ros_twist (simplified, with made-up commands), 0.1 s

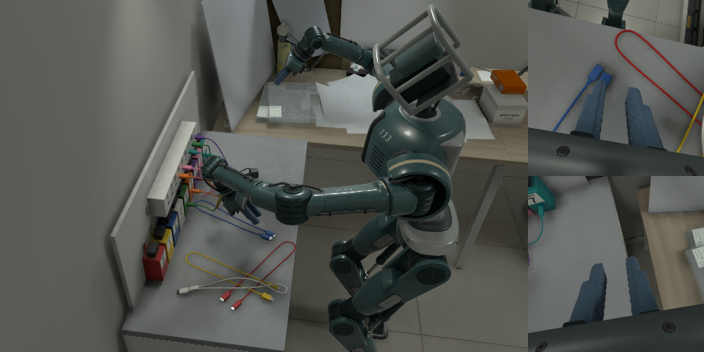R 461 -408 260, 57 -1 -82, 0 -100 1, 22. L 463 141 101, -58 2 -82, 2 100 1, 22. Base. Camera 318 1189 1175, 9 -75 -65, -99 -13 2

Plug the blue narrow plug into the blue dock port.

right_twist: {linear: {x: 0.000, y: 0.000, z: 0.000}, angular: {x: 0.00, y: 0.00, z: 0.00}}
right_gripper: {position: 0.022}
left_twist: {linear: {x: -0.003, y: -0.060, z: -0.041}, angular: {x: 0.00, y: 0.01, z: -0.72}}
left_gripper: {position: 0.022}
cmd_vel: {linear: {x: 0.000, y: 0.000}, angular: {z: 0.00}}
